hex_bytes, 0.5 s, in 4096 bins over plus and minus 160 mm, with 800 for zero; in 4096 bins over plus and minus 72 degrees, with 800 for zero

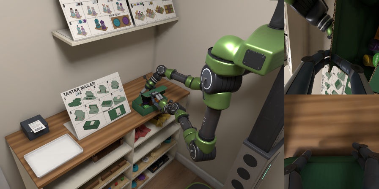R 85 923 1381, -24 92 31, 72 -5 70, 104, tips 0 -61 146, 12 60 147, -12 60 147. L 121 827 1222, -62 -21 76, -14 98 16, 0, tips 0 7 144, 12 -7 146, -12 -7 147. Base. Camera 1845, 4 56 83, 100 -6 0

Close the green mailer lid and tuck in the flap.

8008008008008008002D580080080080080080080080080080490B8A69957FE7FFFFF80080481280080E7FD80080D7FC800800800
